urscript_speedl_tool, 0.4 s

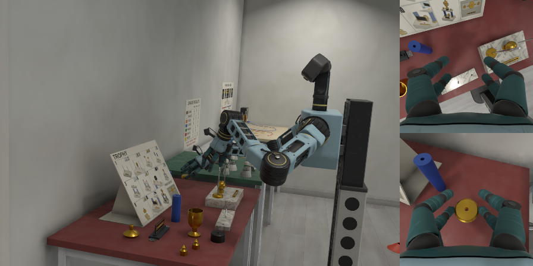R -44 503 2056, -79 62 -6, -8 0 100, 43, tips 19 -30 131, 19 29 131, -19 32 132, -19 -31 132. L 74 365 1666, -26 91 33, 57 -13 81, 60, tips 19 38 131, 19 -38 131, -19 -38 131, -19 39 131. Base. Camera 587, 1 14 99, 100 -6 0

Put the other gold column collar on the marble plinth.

speedl(in_tool([0.070, -0.074, -0.214, 0.34, 0.01, -0.28]), a=5) # right
rq_move(157) # right
set_thumb([0.000, 0.000, 0.000]) # right
set_index([0.000, 0.000, 0.000]) # right
set_middle([0.000, -0.002, -0.002]) # right
set_ring([0.000, 0.003, -0.002]) # right
speedl(in_tool([0.000, 0.000, 0.000, 0.00, 0.00, 0.00]), a=5) # left
rq_move(117) # left
set_thumb([0.000, 0.000, 0.000]) # left
set_index([0.000, 0.000, 0.000]) # left
set_middle([0.000, 0.000, 0.000]) # left
set_ring([0.000, 0.000, 0.000]) # left
set_base([0.000, 0.000, 0.000])
